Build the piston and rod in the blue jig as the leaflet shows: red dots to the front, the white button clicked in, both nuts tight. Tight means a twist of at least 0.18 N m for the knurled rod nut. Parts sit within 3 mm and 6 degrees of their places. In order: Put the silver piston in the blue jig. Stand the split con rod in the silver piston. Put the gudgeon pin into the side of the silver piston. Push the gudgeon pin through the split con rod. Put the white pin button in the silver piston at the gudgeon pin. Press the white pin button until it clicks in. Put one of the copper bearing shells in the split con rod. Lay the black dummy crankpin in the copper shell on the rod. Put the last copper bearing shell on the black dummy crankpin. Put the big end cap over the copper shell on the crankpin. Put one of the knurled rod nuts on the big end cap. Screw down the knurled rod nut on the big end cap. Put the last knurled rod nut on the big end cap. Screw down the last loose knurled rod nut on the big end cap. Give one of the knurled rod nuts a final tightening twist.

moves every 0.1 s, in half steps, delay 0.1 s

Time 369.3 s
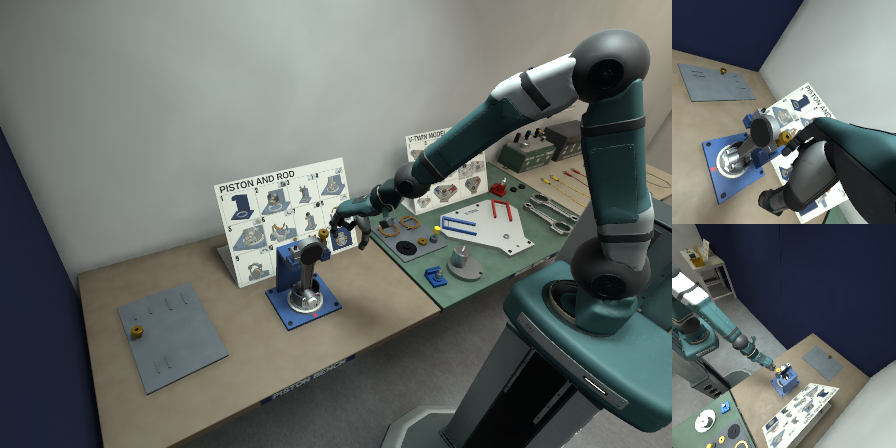C538 R524649431500600500414500551033t515513625i515578625m506543574e600528390

R480466500t500499500
R462476497500498502500t500503499i500493499m500500499
R452486496500494500500t500499500i500499500m499500500
R450492496500492500500t501506499i501495499m500500499
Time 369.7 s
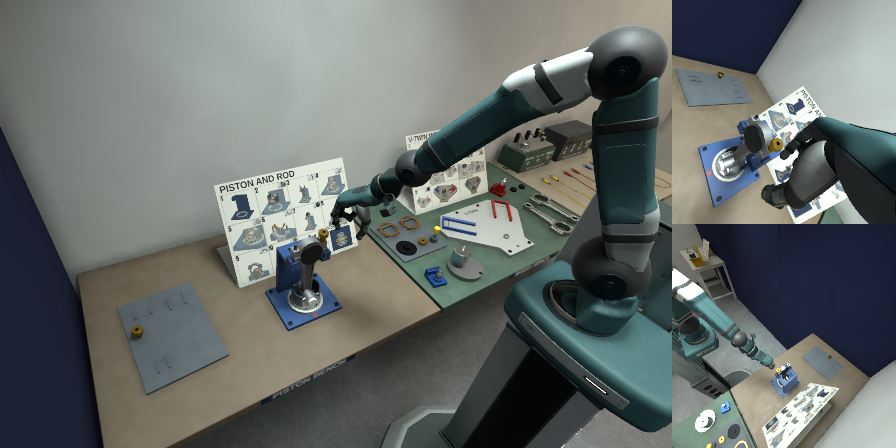C538 R519642431499600500413499550025t515518624i515572625m506543574e600528389

R452498494500492498500t500501500i500501500m500500501
R456506494500492498500t500501500i500502500
R462510495502494500500
R470512498502494500500
